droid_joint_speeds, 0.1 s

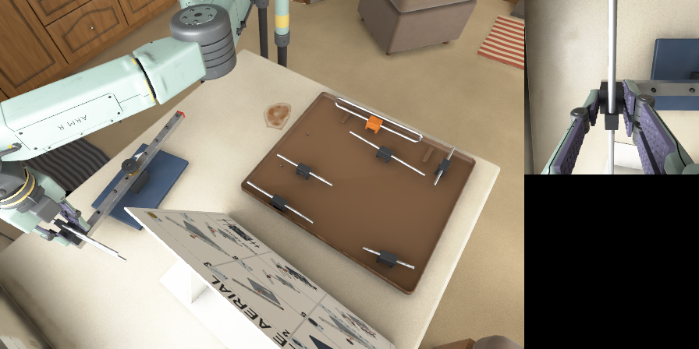R joints 16 97 93 57 83 91 58, 704 -465 105, 1 0 -100, -76 65 -1, 27. Torso joints 618. Base. Camera 1043 -150 671, -53 10 -84, 26 97 -4

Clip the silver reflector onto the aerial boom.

[-0.02, -0.04, 0.02, 0.04, 0.02, -0.04, -0.07, 0.87, 0.000, 0.000, 0.000, 0.00]
